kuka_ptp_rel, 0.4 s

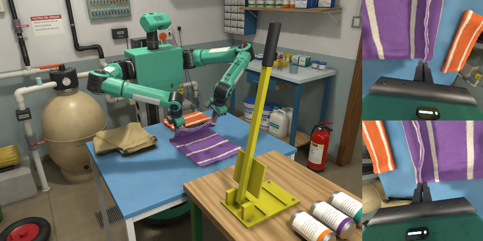R joints 99 31 -111 95 -59 76 -34, 539 -105 920, -36 17 -92, 93 0 -37, 4. L joints 102 29 -115 94 119 -82 -34, 541 130 920, -36 -1 -93, -93 0 36, 3. Torso joints 604. Base. Camera 1776 -706 1586, -81 41 -41, 47 88 -5

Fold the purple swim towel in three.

R: PTP_REL {A1 -5.32, A2 -6.03, A3 -0.67, A4 -16.29, A5 7.81, A6 9.39, A7 -8.72}
R: GRIP(6.0)
L: PTP_REL {A1 -6.52, A2 -5.92, A3 0.58, A4 -16.23, A5 5.80, A6 -9.00, A7 -8.83}
L: GRIP(0.0)
